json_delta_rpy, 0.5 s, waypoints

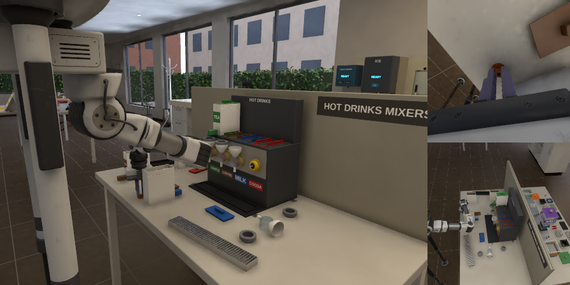R 500 420 759, 0 0 -100, 97 -24 0, 11. Base. Camera 58 -710 1246, 58 78 -21, 80 -60 0

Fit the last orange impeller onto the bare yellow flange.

{"arm": {"position": {"x": 22.5, "y": -25.5, "z": 158.0}, "rotation": {"roll": 1.2, "pitch": -3.0, "yaw": 0.0}, "grip": 0.00}}
